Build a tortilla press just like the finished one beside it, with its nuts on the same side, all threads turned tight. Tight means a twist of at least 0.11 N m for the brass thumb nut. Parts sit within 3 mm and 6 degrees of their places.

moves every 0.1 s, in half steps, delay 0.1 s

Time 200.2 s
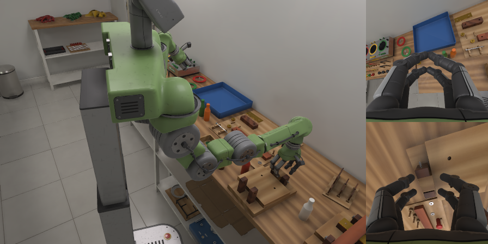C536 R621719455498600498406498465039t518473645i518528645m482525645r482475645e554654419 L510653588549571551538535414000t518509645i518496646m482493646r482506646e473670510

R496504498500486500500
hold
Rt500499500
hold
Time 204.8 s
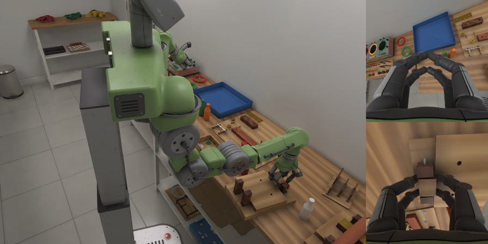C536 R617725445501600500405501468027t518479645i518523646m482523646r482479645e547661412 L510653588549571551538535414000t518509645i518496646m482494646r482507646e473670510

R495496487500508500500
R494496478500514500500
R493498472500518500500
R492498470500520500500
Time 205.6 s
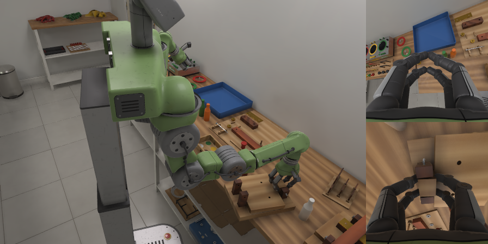C536 R615725438501600500401501487027t518479645i518522646m482523646r482479645e543664408 L510653588549571551538535414000t518509645i518496646m482494646r482507646e473670510

R493498476500520500500
R492498479500516500500
R494498485500510500500
Lr500496498
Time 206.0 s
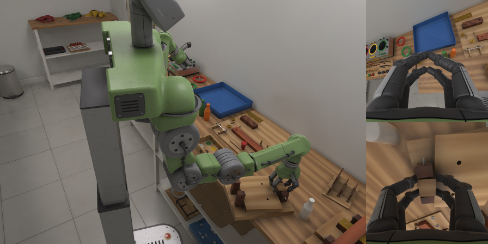C536 R615725434501600500400501498027t518479645i518522646m482523646r482479645e542665406 L510653588549571551538535414000t518509645i518496646m482494646r482507646e473670510

hold
hold
hold
R499498498500502500500
R497498495500506500500
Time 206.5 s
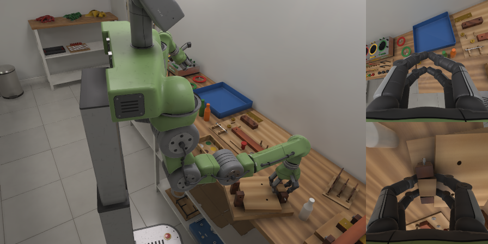C536 R614725433500600500400500499027t518479645i518522646m482523646r482479645e542665406 L510653588549571551538535414000t518509645i518496646m482494646r482507646e473670510

R497496490500512500500
R496498486500518500500
R494498482500522500500
R493498481500524500500
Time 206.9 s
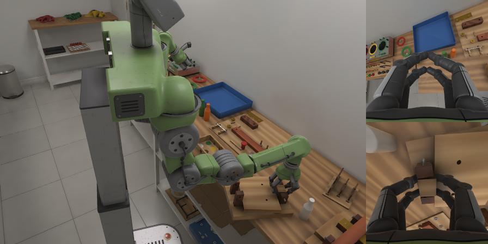C536 R614725432500600500400500507027t518478645i518522646m482523646r482480645e541666405 L510653588549571551538535414000t518509645i518496646m482494646r482507646e473670510

R494498482500524500500i500444454m500442453r500555455
R495498484500524500500
R496498486500524500500
R496498486500524500500
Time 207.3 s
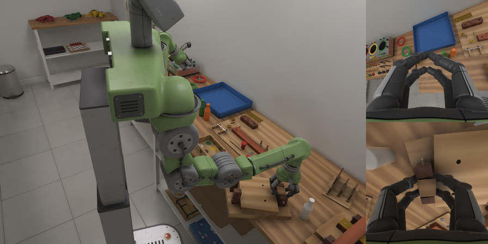C536 R613725429500600500402500522027t517478645i518521645m482523646r482480645e540667404 L510653587549571551538535414000t518509645i518496646m482494646r482507646e473670510

R497498488500522500500
R497498490500518500500
hold
hold
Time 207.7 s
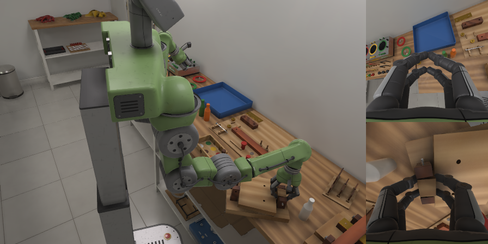C536 R613725427501600500406501533027t517478645i518521645m482523646r482480645e539668403 L510653588549571551538535414000t518509645i518496646m482494646r482507646e473670510

hold
hold
hold
hold
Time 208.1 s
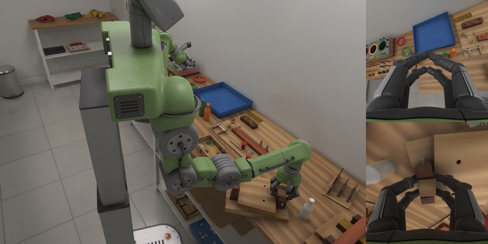C536 R613725426500600500406501533027t518478645i518522646m482523646r482480645e539668403 L510653587549571551538535414000t518509645i518496646m482494646r482507646e473670510

hold
Lm500503498
hold
hold
Lm500503499r500497499
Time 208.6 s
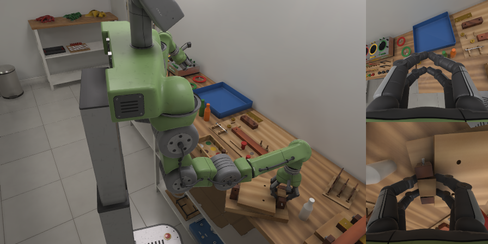C536 R613725427500600500406500534027t518478645i518522646m482523646r482480645e539668403 L510653587549571551538535414000t518509645i518496646m482493645r482506646e473670510

hold
hold
R497496499500496500500
R497496499500492500500
R497498499500488500500
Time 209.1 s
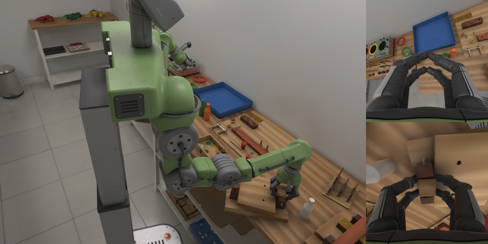C536 R613725427500600500405500531027t518479645i518522646m482523646r482479645e539668403 L510653588549571551538535414000t518509645i518496646m482493646r482507646e473670510

R496498500500488500500
R496496500500488500500
R496496500500488500500i499443453m499443453r499556454
hold
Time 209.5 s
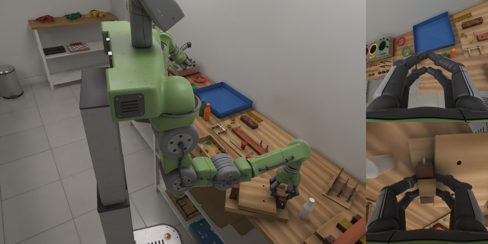C536 R612725427500600500403500522027t518479645i518522646m482523645r482479645e539667403 L510653588549571551538535414000t518509645i518496646m482493646r482507646e473670510

R499498498t501534482i499452469m499452469r499547469
Rt500513496i500481494m500480494r500519494
Rt500499500i500500501m500500501r500500501
Ri500501500m500501500r500499500 Lm500504499
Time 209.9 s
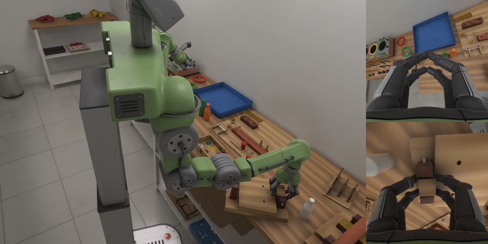C536 R613725427500600500402500521030t518477646i518523647m482524647r482478647e539667403 L510653588549571551538535414000t518509645i518496646m482493646r482507646e473670510

Rt500499499i500501499m500501499r500499499 Lr500496499
Rt500499499i500501499m500501499r500499499
Rt500497499i500503499m500503499r500498499
Rt500497500m500503500r500497500
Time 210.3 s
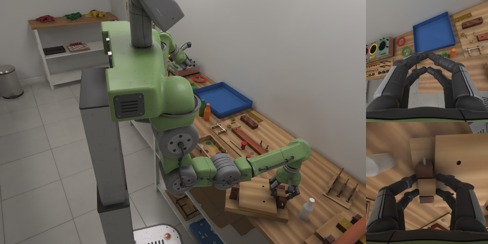C536 R613725427500600500402500522035t518475645i518526646m482526646r482475646e539667403 L510653588549571551538535414000t518509645i518496646m482494646r482507646e473670510

Ri500502500m500502500r500498500
Rt500499501i500502501r500497501
Rt500499501m500501500r500497500 Li500503498
Rt500498501i500502500r500497500
Ri500501500m500502501r500498500
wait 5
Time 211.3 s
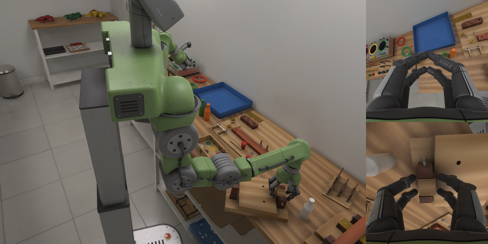C536 R613725427500600500402500522043t518471646i518529646m482530647r482471646e539667403 L510653588549571551538535414000t518508645i518495646m482494646r482506646e473670510

R499500498
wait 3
R497486499
R497472499
R499468498
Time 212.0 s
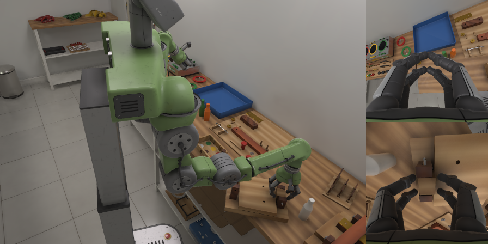C536 R613721427501600500402500521043t518471646i518529646m482530647r482471646e539666403 L510653588549571551538535414000t518508645i518495646m482494646r482506646e473670510

R498474497
R498486497
hold
hold
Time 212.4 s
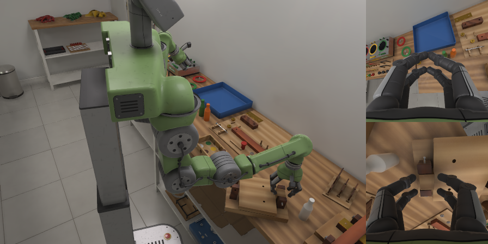C536 R612719427500600500402500522043t518471646i518529646m482530647r482471646e539665403 L510653588549571551538535414000t518508645i518495646m482494646r482506646e473670510

hold
R499498498t500497501i500503501m500502500r500497501
Rt500486504i500513503m500512503r500487503
Rt500475504i500529503m500528503r500471503 Li500504498m500503498
Rt500465500i500537500m500537500r500463500
Rt500469497i500532497m500532497r500468497 Lr500497498
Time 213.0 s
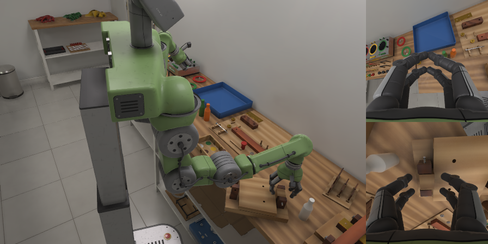C536 R612719427500600500402500522081t518452650i518549650m482548650r482451650e539665403 L510653588549571551538535414000t518508645i518495646m482493646r482506646e473670510

Li500504499
hold
hold
hold
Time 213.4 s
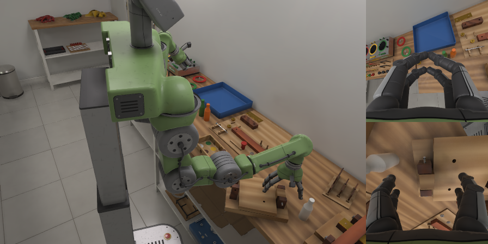C536 R613719427500600500402500522126t518427647i518574647m482573647r482427647e539665403 L510653588549571551538535414000t518509645i518496646m482493646r482506646e473670510

R496486512500484500500t500510500i500495500m500495500r500505500
R493474527500466500500t500513500i500489500m500489500r500511500
R492474542500450500500i500489500m500489500r500512500
R490484550500440500500t500507499i500490499m500490499r500511499
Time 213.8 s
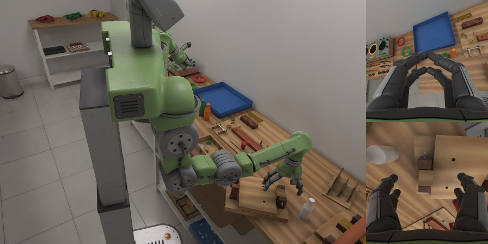C536 R612716431500600500400500505113t518437647i518566647m482566647r482434647e540662405 L510653587549571551538535414000t518509645i518496646m482493646r482507646e473670510

R491490555500436500500t500505499i500490499m500490499r500511499
R489496556500436500500t500505500i500489500m500490500r500511500
R489500556502434499500t500505500i500488500m500488500r500512500
R490502553502434499500t500507500i500487498m500488498r500513496
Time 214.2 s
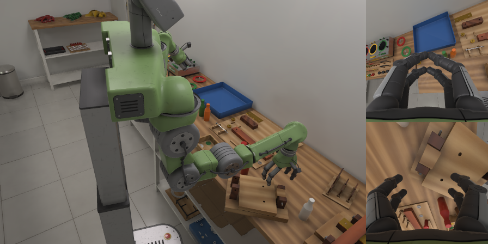C536 R610714443500600500409500459093t518444647i518553647m482553647r482448646e541659411 L510653588549571551538535414000t518509645i518496646m482493646r482507646e473670510

R490502553500436500500t500507500i500488494m500489495r500512492
R491504555500436500500t500508500i500487488m500488488r500513486
R491506555502434499500t500508498i500488486m500487486r500512488
R490508553502434499500t500509494i500489490m500489489r500511492
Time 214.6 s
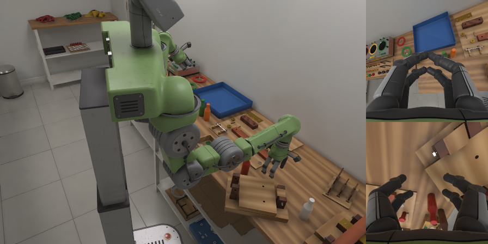C536 R608715455500600500439500421067t518453647i518536638m482537639r482465636e542657417 L510653588549571551538535414000t518509645i518496646m482493646r482507646e473670510

R490510553500436500500t500509491i500490495m500490495r500510497
R489512556500436500500t500510488i500492499m500492499r500506499
R489516556502436499500t500511490m500495500r500504500
R490520553502436499500t500509494m500497500 Lr500496499
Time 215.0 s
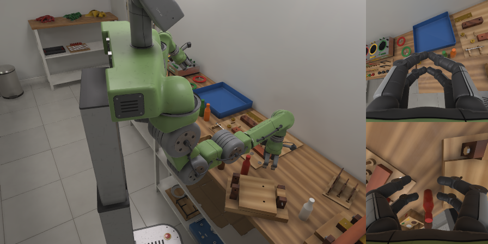C536 R606718468500600499483499401042t518466635i518524631m482525631r482476631e544654424 L510653588549571551538535414000t518509645i518496646m482493646r482507646e473670510

R490524553502434499500t500508497r500501500 Lm500504499
R490528553502434499500t500498501i500496498m500495498r500505498e510500536
R491538552502438499500t500509495i500483492m500483492r500517492
R493546546502444499500t500502499i500498499m500498499r500502499
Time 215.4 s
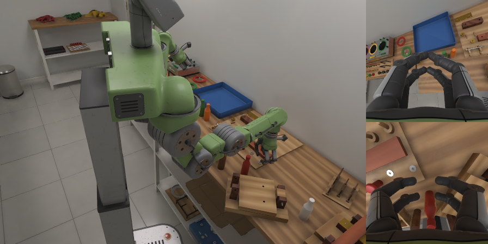C536 R604724480500600500532500405032t518472632i518521630m482521630r482479630e546653431 L510653588549571551538535414000t518509645i518496646m482493646r482506646e473670510

R494544529502462499500t500504499i500505502m500505502r500495502
R497536514502482499500
R497520502502494499500t500500501e503512505
Re500508500 Le499494494
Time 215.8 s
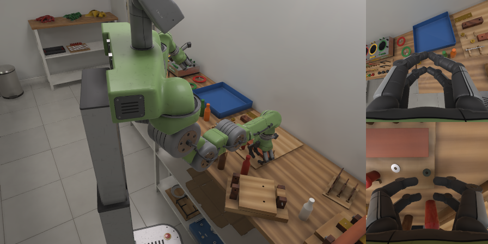C536 R604733486500600500553500415028t518477630i518521630m482522630r482478630e547654435 L510653588549571551538535414000t518509645i518496646m482494646r482506646e473670510

hold
hold
hold
hold
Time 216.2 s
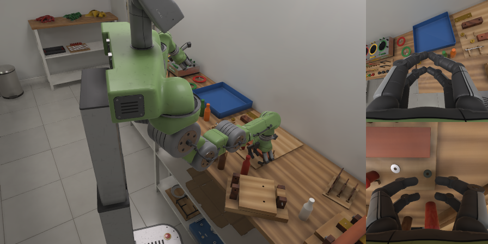C536 R603733486500600500554500416030t518477631i518523631m482523631r482477630e547654435 L510653587549571551538535414000t518509645i518496646m482494646r482506646e473669509

hold
hold
hold
hold
Lr500497498
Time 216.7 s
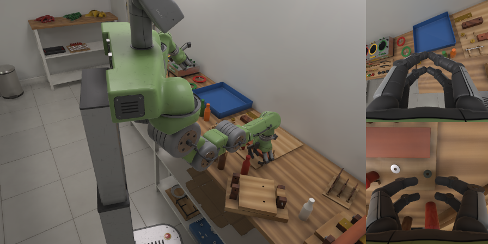C536 R603733486500600500553500415030t518477631i518523631m482523631r482477630e547654435 L510653588549571551538535414000t518509645i518496646m482494646r482506646e473669509

R498508497
R500526496
R500534496498502501500
R500530496
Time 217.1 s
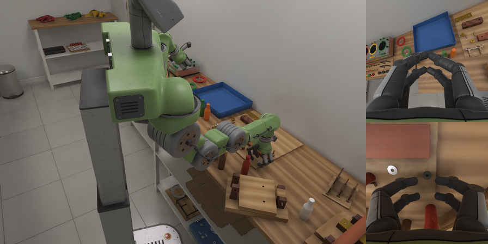C536 R604739485500600499553499415030t518477631i518523631m482523631r482477630e548655436 L510653588549571551538535414000t518509645i518496646m482494646r482507646e473669509

R498518497
R498508497502500499500 Lr500496499
hold
hold
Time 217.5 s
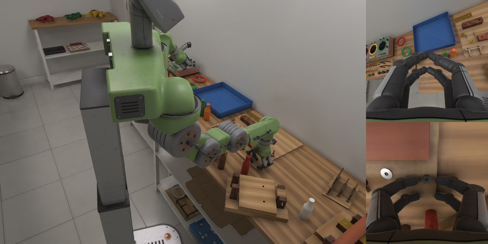C536 R604741485500600500553500415030t518477631i518523631m482523631r482477630e548656436 L510653588549571551538535414000t518509645i518496646m482494646r482507646e473669509

Rt500506500i500495500m500495500r500505500 Li500503498
hold
Rt500505500i500495500m500495500r500505500
Rt500503500i500495500m500495500r500505500
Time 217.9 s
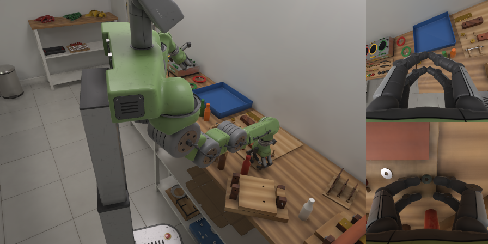C536 R604741485500600500553500415020t518483631i518518631m482518631r482482631e548656436 L510653588549571551538535414000t518508645i518495646m482494646r482507646e473669509

Ri500495500m500495500r500505500
Rt500502500i500495500m500495500r500505500
Rt500503500i500495500m500495500r500505500 Lm500503499
Rt500499500i500499500m500495500r500505500
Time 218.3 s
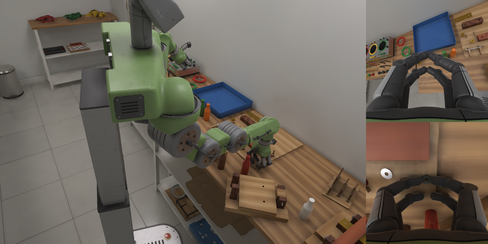C536 R604741485500600500553500415014t518484631i518514631m482513631r482487631e548656436 L510653588549571551538535414000t518508645i518495646m482494646r482507646e473669509

Ri500500499m500495500r500505500
Ri500500499m500495500r500505500
Rm500495500r500505500
Rt500502499i500498499m500499499r500501499
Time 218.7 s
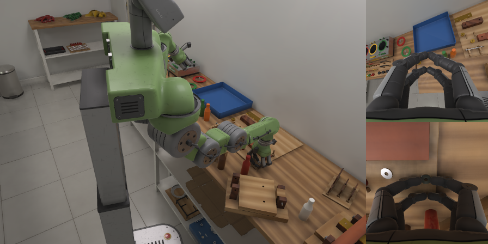C536 R604741485500600500553500415014t518483631i518514630m482507631r482493631e548656436 L510653588549571551538535414000t518508645i518495646m482494646r482507646e473669509

Rt500505498i500495498m500496497r500503497 Li500504499
Rt500506500i500495500m500497500r500503500
Rt500503499i500498499m500497499r500503499 Lm500503498
Rt500504498i500494497m500495498r500505498
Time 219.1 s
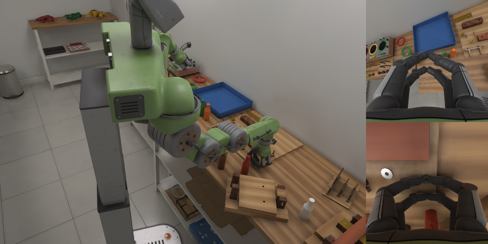C536 R604741485500600500553500415013t518485631i518514631m482506631r482494631e548656436 L510653588549571551538535414000t518509645i518496646m482493646r482507646e473669509

Ri500493495
Rt500505498i500492496m500494497r500506497
hold
hold
R509480492498498497500e501502497 L522496494t500499500i500502499m500502499r500498499
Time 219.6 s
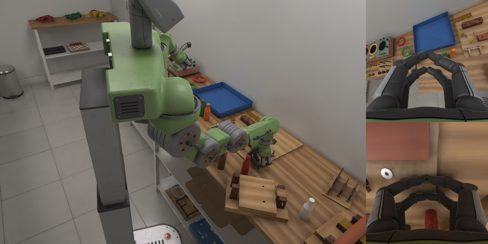C536 R604741485500600500553500415013t518485631i518514631m482506631r482494630e548656436 L510653588549571551538535414000t518509645i518496646m482493646r482506646e473669509

R529460485498494492500e500504493 L551494488t500503500i500496500m500496500r500504500
R564442474496490481500e508498486 L584506478t500507501i500489501m500490501r500510501e516500504
R593432461495488473500 L607520469t500508501i500488501m500489501r500512501
R612428450496488465500 L619530457
